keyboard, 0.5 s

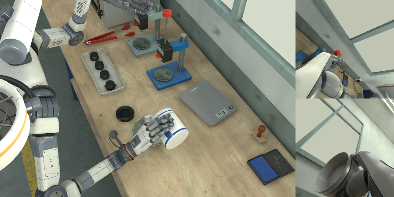R 73 982 729, 92 7 38, 9 -100 -3, 96, tips 16 -14 122, 21 109 123, 4 100 126, -13 98 122, -28 105 101. L -30 719 1098, 61 -1 -80, -74 -38 -56, 96, tips 15 12 123, 21 -106 124, 4 -106 125, -13 -107 122, -28 -104 102. Camera 2031, 1 75 66, 100 -1 0

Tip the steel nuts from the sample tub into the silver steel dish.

R> a9 f29 w15 k20 e1 x8
